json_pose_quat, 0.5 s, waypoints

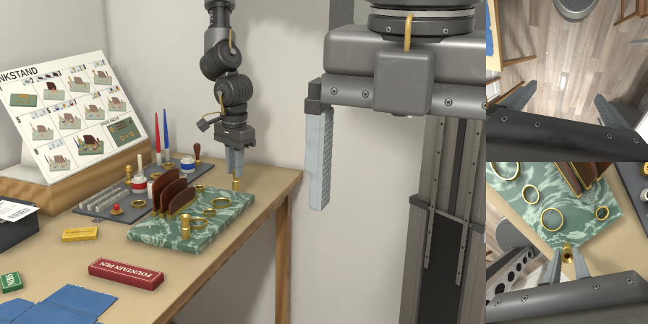R 147 -490 892, 0 0 -100, 11 -99 0, 22. L 569 395 1233, 0 0 -100, -50 87 -1, 110. Base. Camera 858 634 1398, -51 -79 -34, -83 55 -1
{"right": {"position": [0.147, -0.490, 0.892], "rotation": [0.002, 0.998, 0.055, 0.000], "gripper": 0.022}, "left": {"position": [0.569, 0.395, 1.233], "rotation": [0.000, -0.257, 0.967, -0.003], "gripper": 0.110}, "base": [0.000, 0.000, 0.000]}

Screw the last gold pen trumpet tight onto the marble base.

{"right": {"position": [0.148, -0.490, 0.878], "rotation": [0.002, 0.999, 0.054, 0.000], "gripper": 0.012}, "base": [0.000, 0.000, 0.001]}
